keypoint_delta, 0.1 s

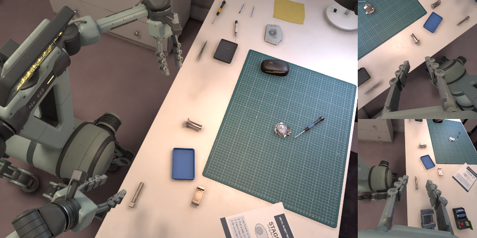R -122 794 235, 41 73 54, 81 -2 -59, 51. L 29 815 648, 22 90 -38, -72 -11 -68, 45. Camera 1010, 6 87 48, 100 -6 0

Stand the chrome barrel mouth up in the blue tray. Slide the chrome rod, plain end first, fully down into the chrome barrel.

R516531496492507492486507506 L539513455485512521478513528
